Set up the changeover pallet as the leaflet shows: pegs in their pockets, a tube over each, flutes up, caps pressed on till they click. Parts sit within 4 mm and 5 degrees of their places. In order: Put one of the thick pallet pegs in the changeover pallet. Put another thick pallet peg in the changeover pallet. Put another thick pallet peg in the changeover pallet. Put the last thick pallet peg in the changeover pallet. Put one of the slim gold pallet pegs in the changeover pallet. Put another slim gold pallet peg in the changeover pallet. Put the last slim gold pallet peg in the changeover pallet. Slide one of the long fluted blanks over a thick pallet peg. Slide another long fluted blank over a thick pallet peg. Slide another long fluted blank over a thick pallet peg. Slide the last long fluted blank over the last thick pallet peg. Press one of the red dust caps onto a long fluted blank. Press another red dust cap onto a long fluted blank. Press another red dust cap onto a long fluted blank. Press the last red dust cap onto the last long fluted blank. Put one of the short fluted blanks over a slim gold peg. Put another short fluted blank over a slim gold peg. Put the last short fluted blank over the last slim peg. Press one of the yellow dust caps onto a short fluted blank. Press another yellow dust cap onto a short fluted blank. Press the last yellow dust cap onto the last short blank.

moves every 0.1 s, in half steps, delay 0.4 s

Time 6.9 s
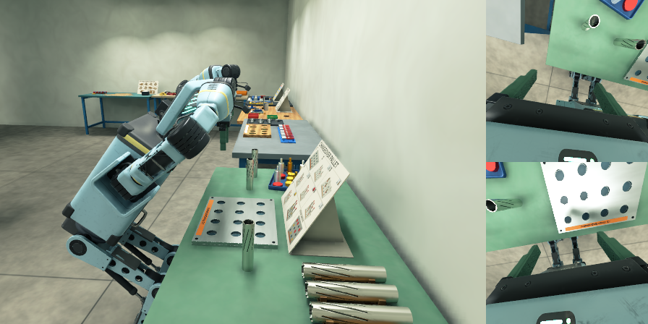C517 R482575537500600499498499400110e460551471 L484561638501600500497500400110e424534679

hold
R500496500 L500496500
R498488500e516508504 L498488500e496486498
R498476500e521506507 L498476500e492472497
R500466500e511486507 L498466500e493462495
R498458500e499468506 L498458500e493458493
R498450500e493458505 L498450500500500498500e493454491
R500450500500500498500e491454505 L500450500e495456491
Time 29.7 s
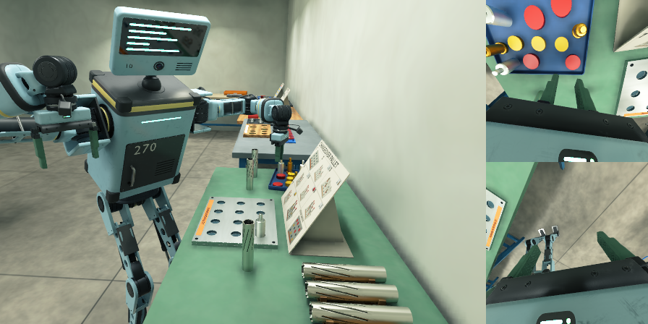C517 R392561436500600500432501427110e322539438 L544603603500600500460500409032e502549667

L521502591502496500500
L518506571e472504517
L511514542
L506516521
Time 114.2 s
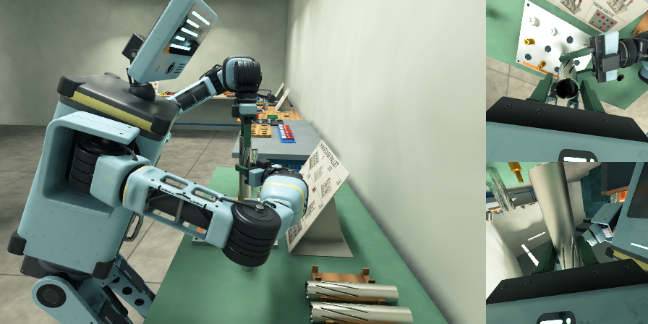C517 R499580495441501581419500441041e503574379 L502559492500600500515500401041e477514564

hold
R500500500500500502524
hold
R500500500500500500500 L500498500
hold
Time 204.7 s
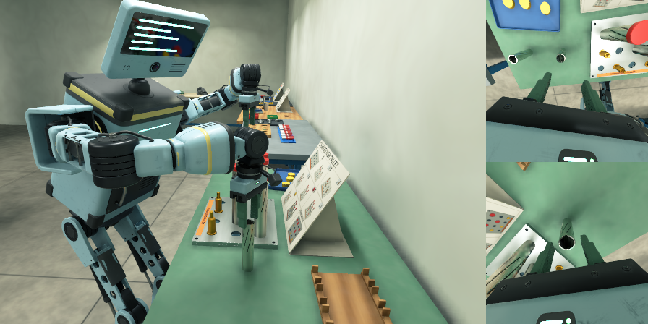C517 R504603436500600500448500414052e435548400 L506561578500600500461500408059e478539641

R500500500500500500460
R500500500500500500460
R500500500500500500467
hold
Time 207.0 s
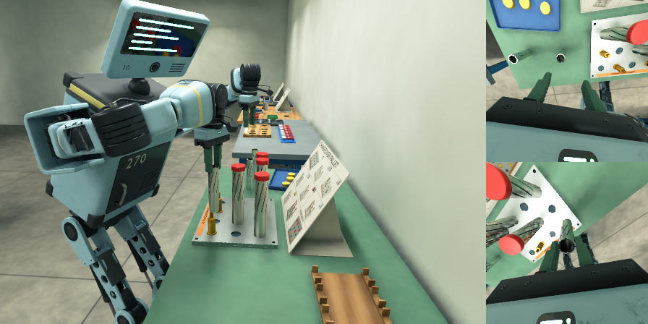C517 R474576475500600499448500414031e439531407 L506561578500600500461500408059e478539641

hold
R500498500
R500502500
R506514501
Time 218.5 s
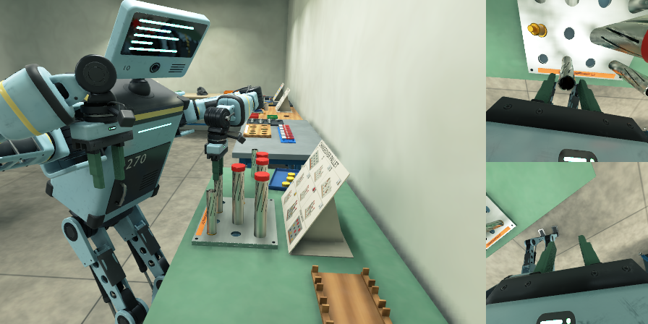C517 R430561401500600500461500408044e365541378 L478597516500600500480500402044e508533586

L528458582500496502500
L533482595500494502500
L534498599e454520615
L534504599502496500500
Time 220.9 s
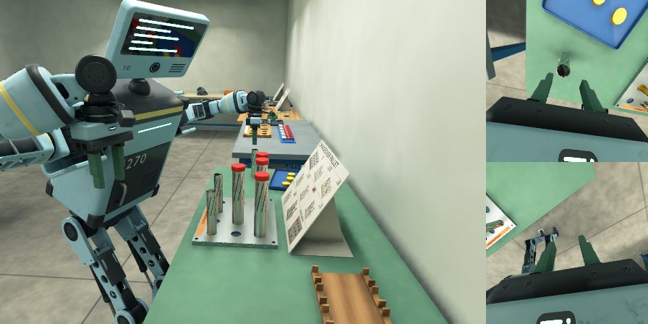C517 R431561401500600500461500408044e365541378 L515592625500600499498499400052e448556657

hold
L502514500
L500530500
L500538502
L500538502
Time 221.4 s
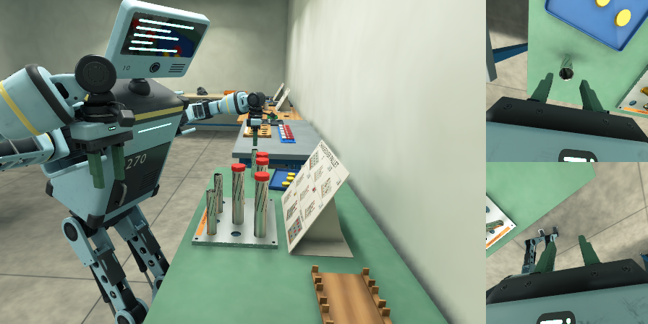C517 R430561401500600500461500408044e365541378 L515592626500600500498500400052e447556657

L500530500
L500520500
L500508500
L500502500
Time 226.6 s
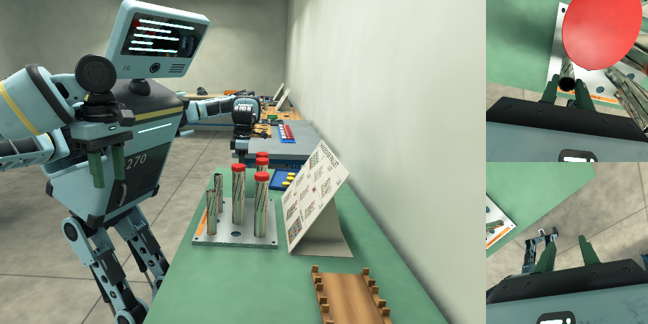C517 R430561401500600500461500408044e365541378 L499598536498600499498499400031e502540613

hold
hold
L500500500500500500513
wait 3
L500498500
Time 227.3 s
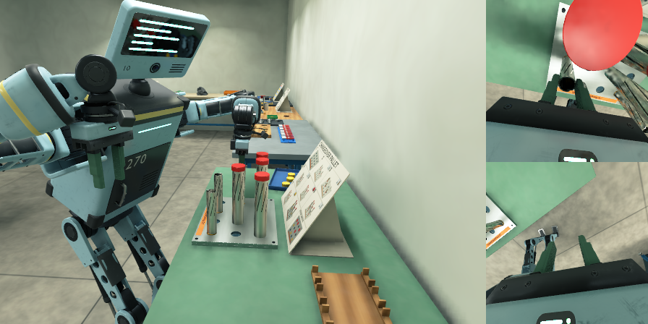C517 R431561401500600500461500408044e365541378 L499598536498600500498499400031e502540613

L500480500
L502454502500500500506
L512450530
L526460564
L536480587
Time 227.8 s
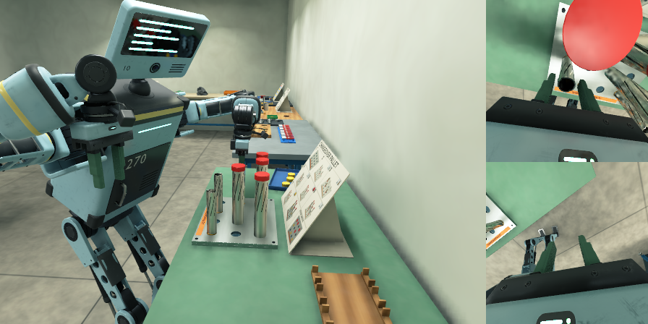C517 R431561401500600500461500408044e365541378 L499596536498600499498499400044e501539613

L539498595
L543510594
L549516593e448520564
L556526585500500498500e454516549
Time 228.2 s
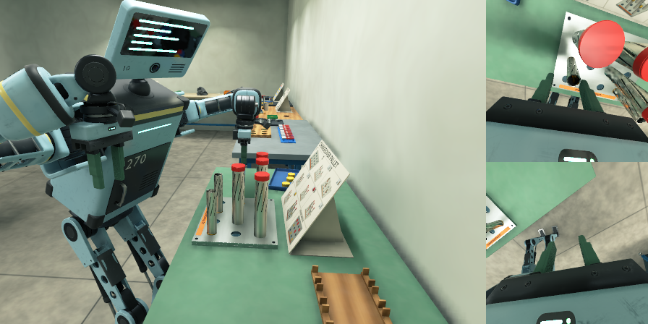C517 R430561401500600500461500408044e365541378 L504587548498600499498499400050e495539624

L561534576
L566544569
L571550559
L575558549502500498500
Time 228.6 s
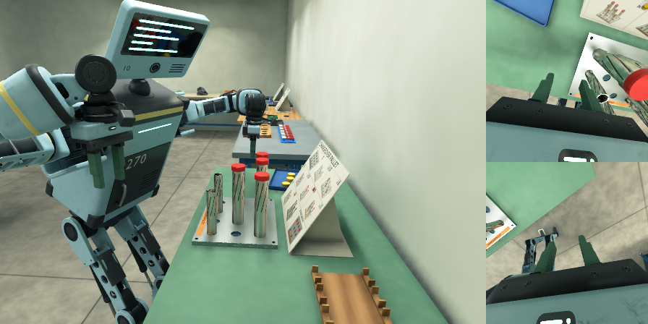C517 R430561401500600500461500408044e365541378 L513590566498600499498499400050e483544638

L576562541
L576562537
L576564536
L571562531
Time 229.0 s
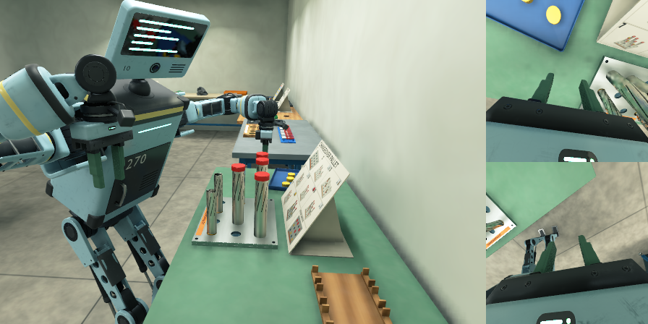C517 R430561401500600500461500408044e365541378 L530602582499600499498499400050e481548640

L561556526
L542546517e519502480
L523536509e514504486
L512518501e507504493
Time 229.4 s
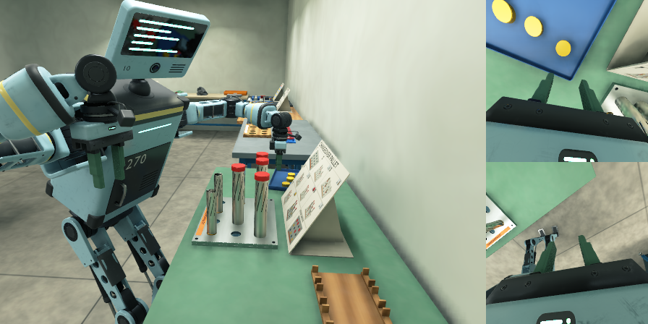C517 R431561401500600500461500408044e365541378 L547616591499600500498500400050e486550636

L502508498500500498500
hold
hold
L495514495
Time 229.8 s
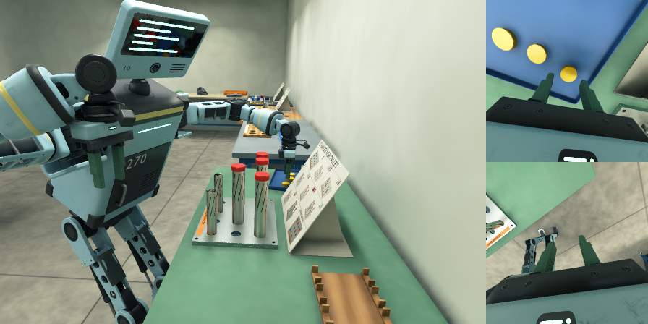C517 R431561401500600500461500408044e365541378 L553624594499600500498500400050e489552632

L491528493
L493536495
L498538498
L500532498
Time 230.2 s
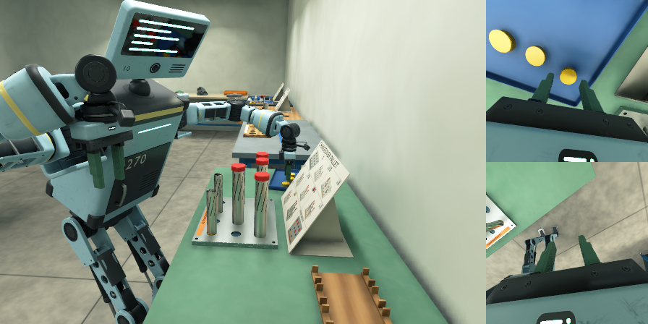C517 R430561401500600500461500408044e365541378 L553624593500600500498500400050e489552633

L500522500
hold
hold
L500500500500500500460
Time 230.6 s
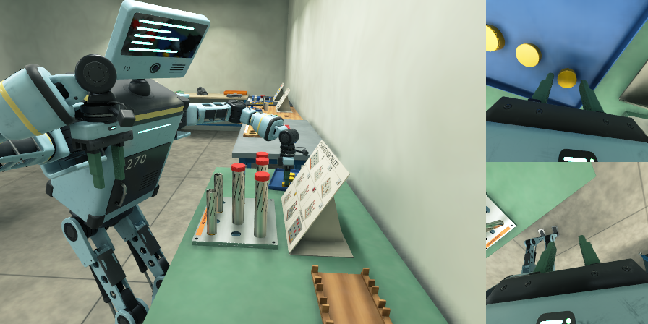C517 R431561401500600500461500408044e365541378 L552633592500600500498500400050e490554631

L500500500500500500460
L500500500500500500460
L500500500500500500490
L500500500500500500490
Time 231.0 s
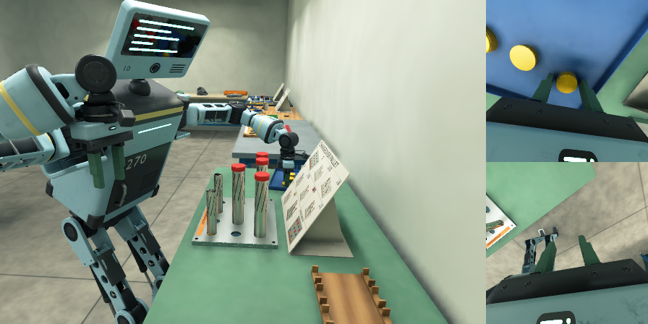C517 R430561401500600500461500408044e365541378 L552634592500600500498500400045e490555631

L500500500500500500490
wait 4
L495474495
L483446490
L459436475500502500500
L436438460
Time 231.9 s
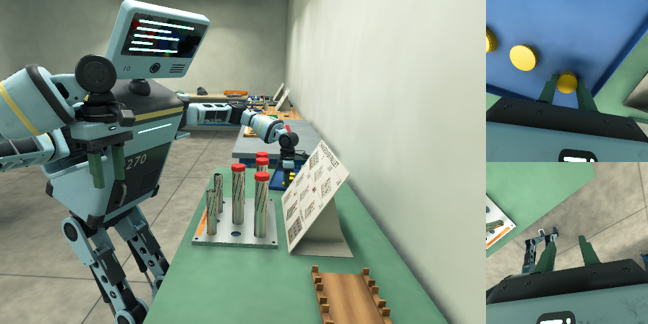C517 R430561401500600500461500408044e365541378 L552634592500600500498500400036e490555631

L425444453500502500500
L421448450500504502500e482482518
L417450450
L417448450500504502500
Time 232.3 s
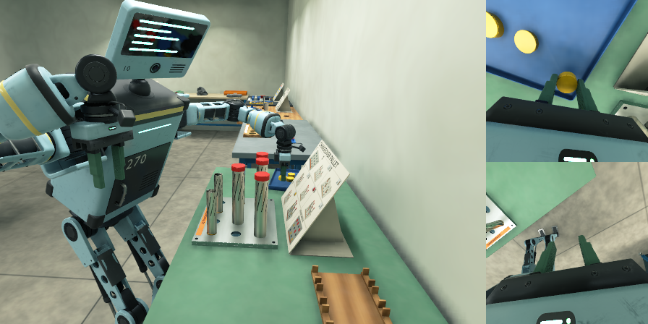C517 R430561401500600500461500408044e365541378 L543621587501600500497500400036e485552636

L417450450
L420450448500502502500
L422450442500504502500
L425452438
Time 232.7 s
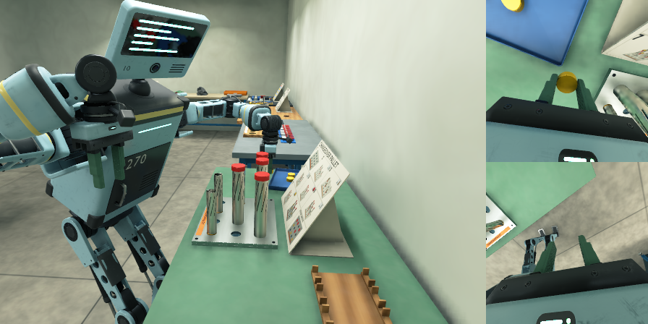C517 R431561401500600500461500408044e365541378 L525609576501600500494500400036e482549639

L429454435500504502500e535472462
L432456429e542466453
L437456424500504500500e550464438
L441460418500504500500e550458423
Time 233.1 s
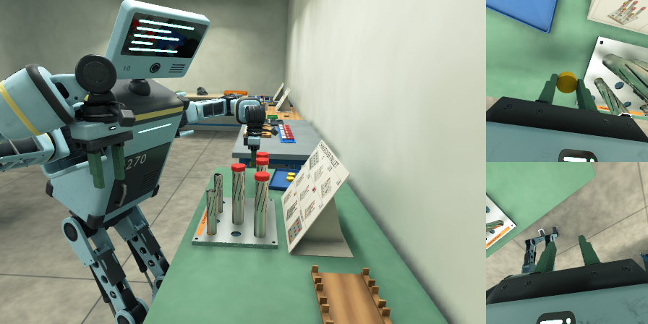C517 R430561401500600500461500408044e365541378 L508598563501600500492500400036e485546637

L448464411500504502500
L453468408500504502500
L461470405
L468474401498504500500
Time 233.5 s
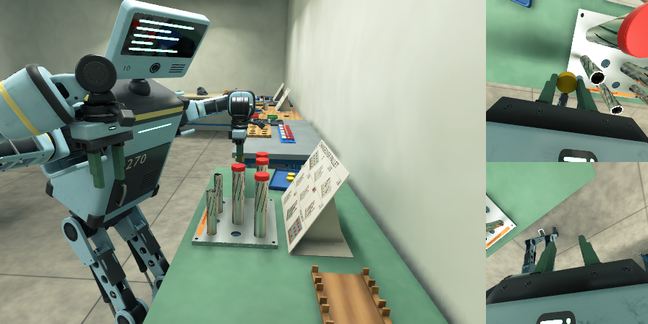C517 R430561401500600500461500408044e365541378 L493588544501600500489501401036e495537623

L474478398e523468390
L481482395500504500500e516470389
L487484396500504500500e506476388
L487484394
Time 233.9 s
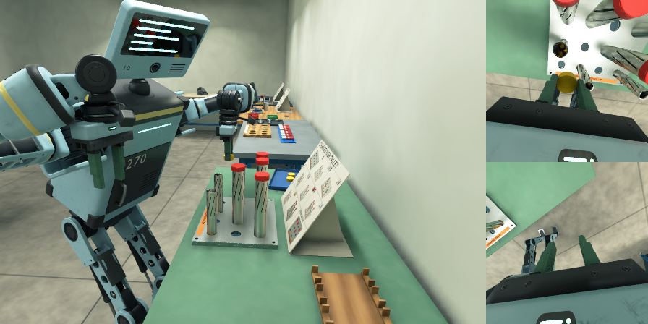C517 R431561401500600500461500408044e365541378 L484581522500600500486500401036e505529599

L487484394498504500500
L489486396
L490488404498504498500
L490492414e477492421
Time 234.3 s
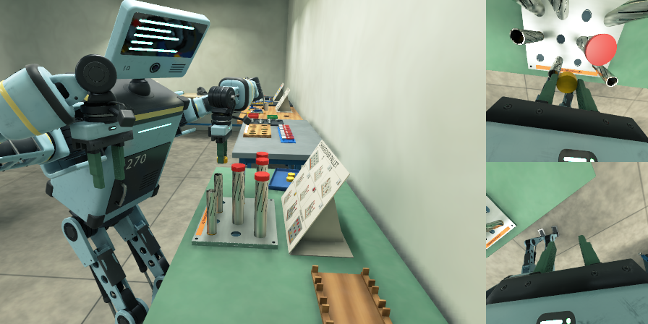C517 R431561401500600500461500408044e365541378 L481578499500600501484501401036e506524574

L495504441498502500500
L498514468
L499510488
L500504496
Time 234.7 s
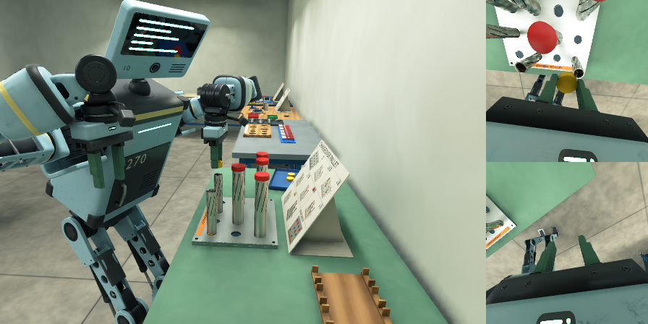C517 R430561401500600500461500408044e365541378 L478576479500600501481501402036e502522553

L502500500
hold
hold
L500500500
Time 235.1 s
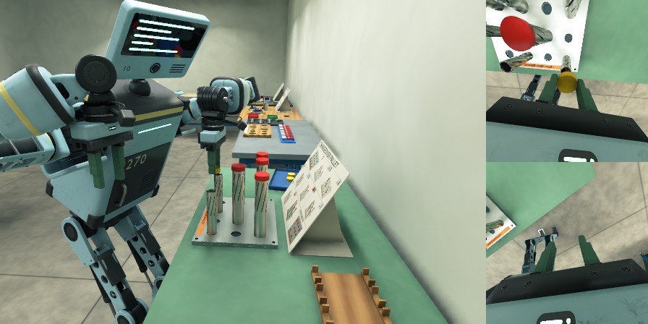C517 R431561401500600500461500408044e365541378 L478577476500600500481500402036e501523549

L496510502502500504500
L490528503502500514500
L492544503501500522500
L496552503503500525500
L496548502505500523500
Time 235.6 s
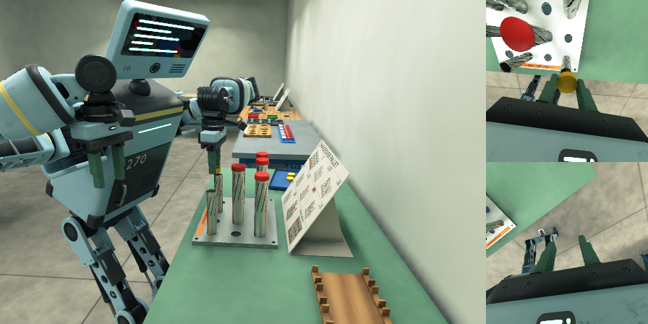C517 R430561401500600500461500408044e365541378 L478578476499600500481500402036e502524549

L496538500504500517500
L498528500501500510500
L498520502
L498512502
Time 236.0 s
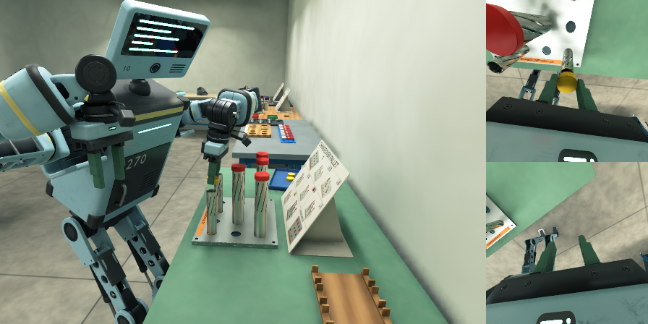C517 R431561401500600500461500408044e365541378 L477589477482598503481499402036e505535550

L494504501e498494498
L492502501499500494500
L496504502498500484500
L500508500495500477500
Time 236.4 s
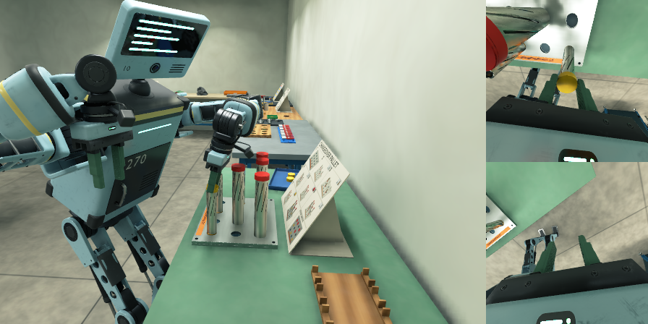C517 R431561401500600500461500408044e365541378 L476593477477597503481499402036e506539550

L500508500493500471500
L502508500495500475500
L500510500
L500512500500500498500
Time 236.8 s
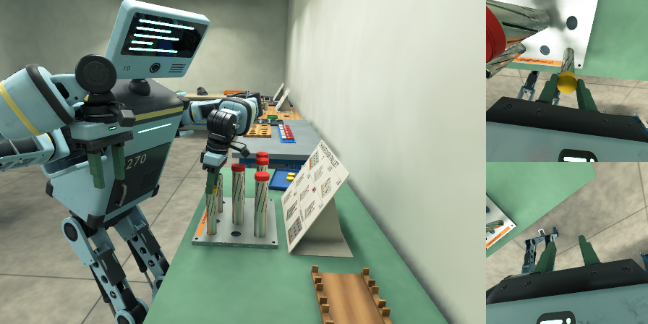C517 R431561401500600500461500408044e365541378 L475595477491600501481499402036e505535549

L502514500
L500514500
L500520500
L500522502
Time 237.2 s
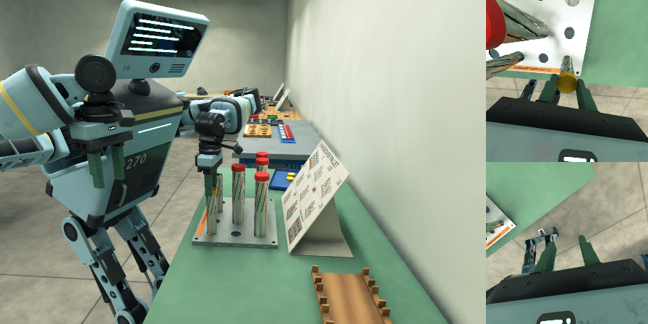C517 R431561401500600500461500408044e365541378 L475596477499600499481499402036e504533548

hold
hold
L502500498500500500500
hold
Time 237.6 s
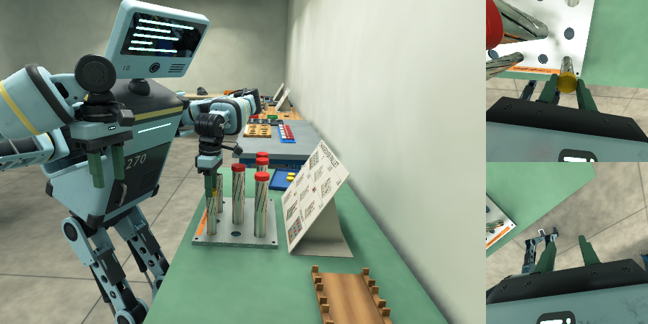C517 R430561401500600500461500408044e365541378 L475597477500600499481499402036e504533548

hold
hold
L500502500500500500513
hold
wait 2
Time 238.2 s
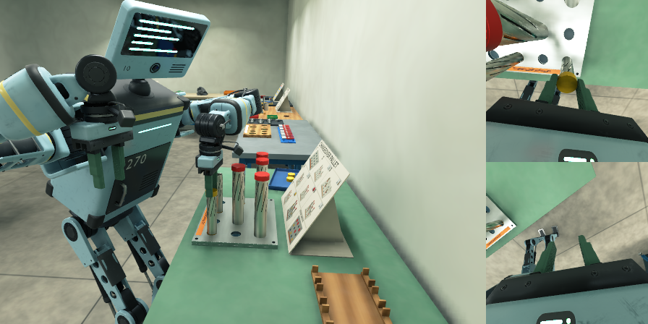C517 R430561401500600500461500408044e365541378 L475597477500600499481499402036e504533548

L500498502
L498486502
L498468502
L502448516500498500500
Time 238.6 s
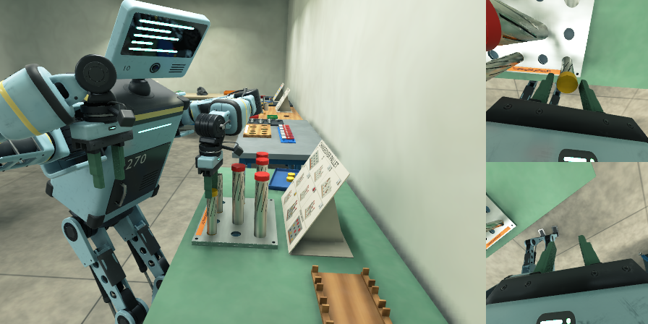C517 R431561401500600500461500408044e365541378 L476597477500600499481499402049e504533548

L507432541500496500500
L512442570500492500500
L517468593500488500500e513476592
L518490603502488502500
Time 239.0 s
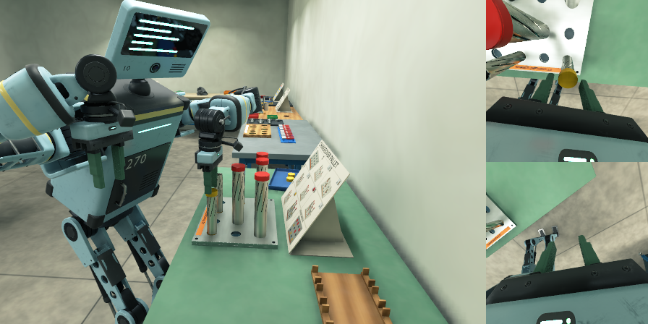C517 R430561401500600500461500408044e365541378 L475590478500600499481499402049e504530550

L517500605502488502500
L517504605502488500500
L517506607502488500500
L519508607502488500500e487514619
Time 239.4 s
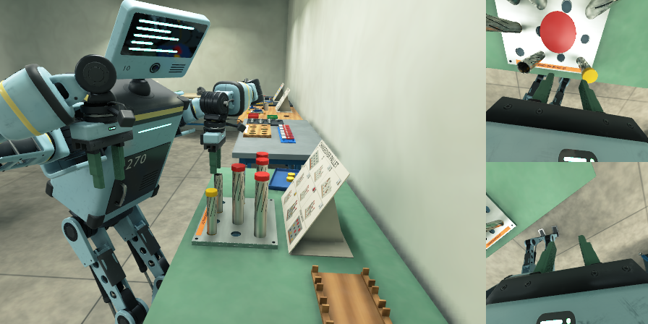C517 R430561401500600500461500408044e365541378 L479582500499600499490499401049e507525569

L521510605502488500500e478516618
L526512604502488500500e470526617
L530514600500488500500e458530614
L536518599500486500500
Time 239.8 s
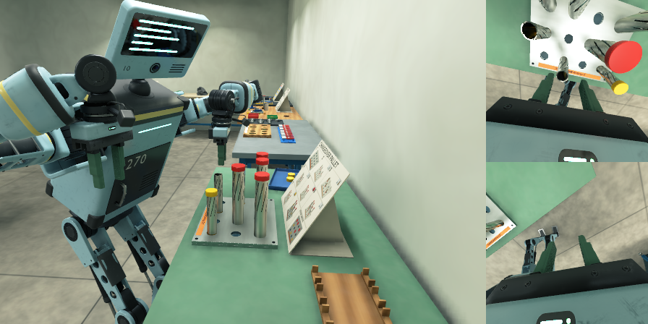C517 R430561401500600500461500408044e365541378 L483583520500600499498499400049e506528594

L541520596502486500500
L547520592502488500500
L552524587502488500500
L558530584502486500500
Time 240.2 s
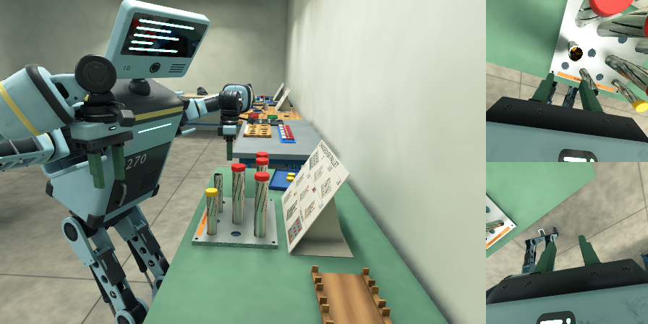C517 R430561401500600500461500408044e365541378 L489586543500600499508499400049e496535620

L563530578500486500500
L567532577500488500500
L570534571502488498500
L574538568502486498500
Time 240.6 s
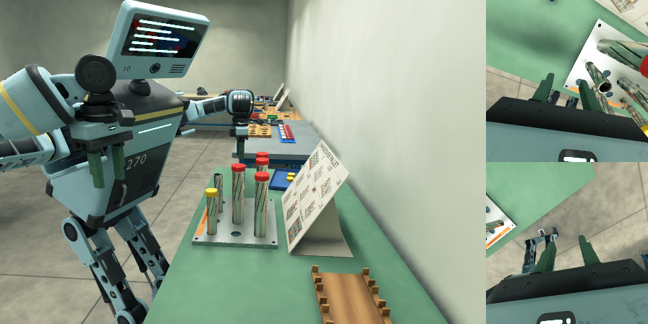C517 R430561401500600500461500408044e365541378 L501591563500600499518499402049e483544638

L579540562500486500500
L580540558500488500500e500502502
L582540556502488498500e509498495
L584538555502488498500e515498490
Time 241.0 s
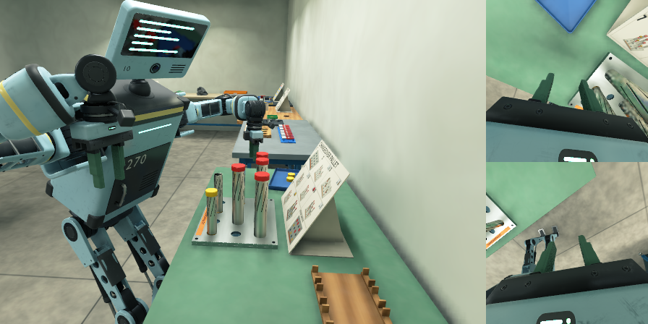C517 R430561401500600500461500408044e365541378 L516599580500600499528500404049e475549645

L584540555500488498500
L584540555500488498500
L582540554500488498500
L579538550500490498500
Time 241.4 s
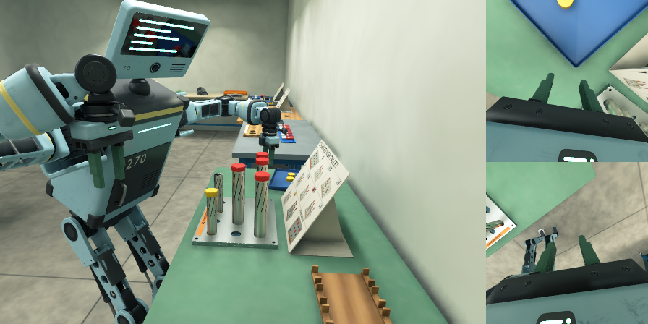C517 R430561401500600500461500408044e365541378 L536609595499600500538500407049e477549644

L571538543500490498500
L551534528
L530530516502496498500
L514520504
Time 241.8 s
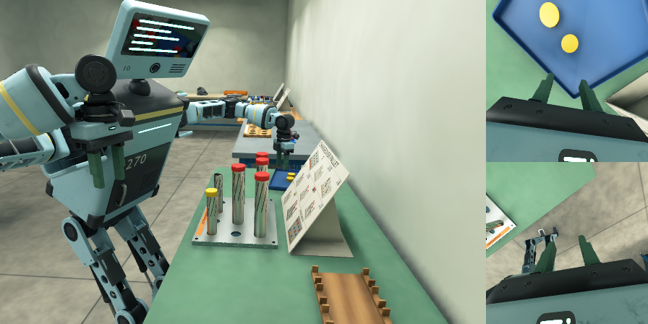C517 R430561401500600500461500408044e365541378 L553618607499600499546500411049e483550638

hold
hold
hold
L502516500
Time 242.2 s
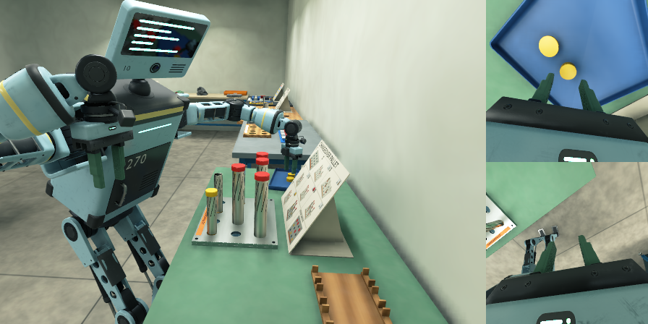C517 R431561401500600500461500408044e365541378 L559624611500600500548501412049e487552634

L504532500
L504538500
L504536500e507504491
L500530500
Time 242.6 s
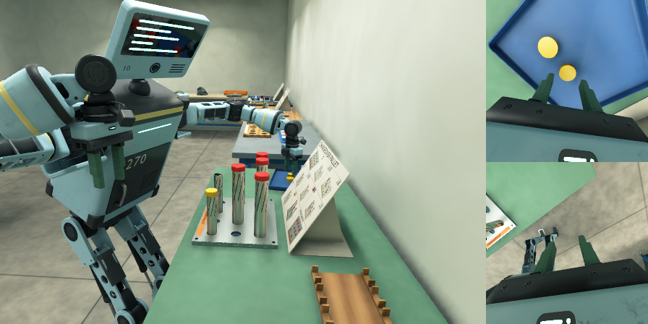C517 R430561401500600500461500408044e365541378 L559626611500600500548500412049e488552634

L500518500
L500510502
L500504500
hold
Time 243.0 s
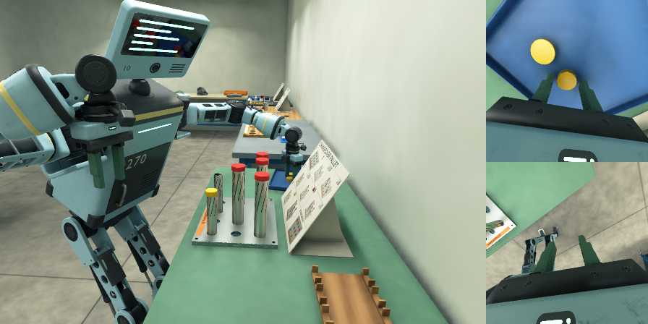C517 R431561401500600500461500408044e365541378 L559633610500600500548500412049e489554632

L500500500500500500460
L500500500500500500460
L500500500500500500460
L500500500500500500490
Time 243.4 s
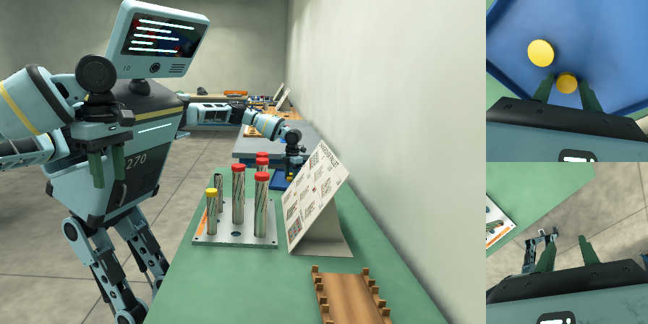C517 R430561401500600500461500408044e365541378 L559634611500600500548500412049e490555632

L500500500500500500490
L500500500500500500490
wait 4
L496472498
L491442491
L475428471500504500500
L456430450500510500500
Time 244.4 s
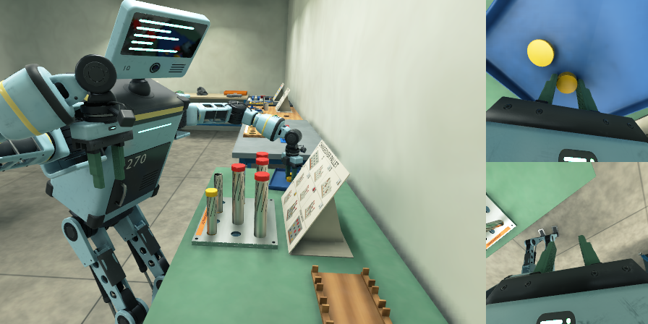C517 R430561401500600500461500408044e365541378 L559634611500600500548500412037e490555632

L445438435500512500500
L439448426500512502500
L435458424500512502500
L435460424498512502500e498486502
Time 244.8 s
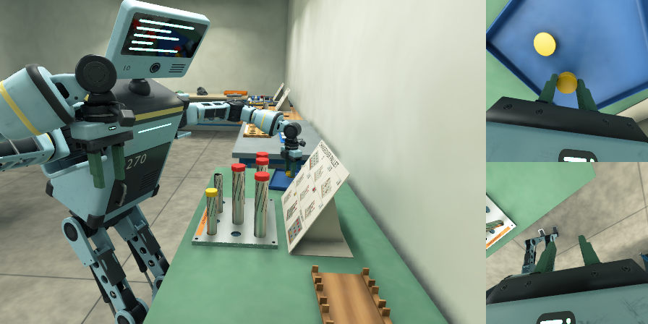C517 R430561401500600500461500408044e365541378 L555622606500600500546500411037e485551636

L433462423498512502500e500484500
L433462421500512502500e509486491
L433462421500512502500e514488488
L433460421500512500500
